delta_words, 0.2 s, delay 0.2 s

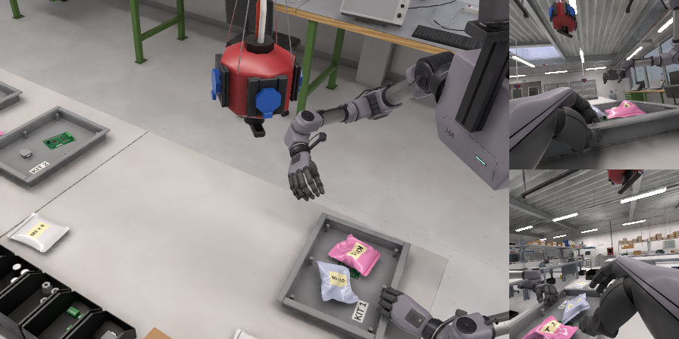R 245 968 1080, 48 58 -65, -47 -45 -76, 50, tips 15 14 125, 23 79 126, 5 79 125, -14 80 122, -35 80 109. L 437 1100 800, -24 63 74, 76 59 -25, 2, tips 15 -42 123, 22 -62 125, 5 -56 125, -11 -53 121, -31 -62 109. Base. Camera 1135, 4 64 77, 100 -6 0

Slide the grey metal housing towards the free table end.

R left 1 away 1t500500499i500500500m500500500r500500500l500500500 L left 1 up 1 away 1 tipaway 0 close 2t503484494i499510497m500506497r500501499l496499500 B498503500
